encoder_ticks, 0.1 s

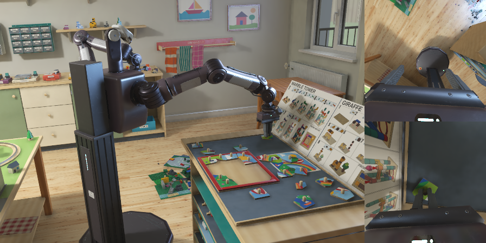R joints -64 142 15 52 -50 50 41, 573 -534 32, 0 0 -100, -93 37 0, 11. L joints 162 43 -117 142 -65 51 -172, 283 138 205, 0 0 -100, 0 -100 0, 110. Torso joints 585. Base. Camera -908 -1329 667, 69 65 -32, 67 -74 -4
1321,3666,2220,2638,1478,2615,2509,11,3891,2539,722,3659,1311,2628,89,110,585,0,0,2048

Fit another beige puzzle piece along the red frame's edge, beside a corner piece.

1329,3668,2215,2639,1473,2619,2507,0,3891,2539,722,3659,1311,2627,89,110,585,0,0,2048
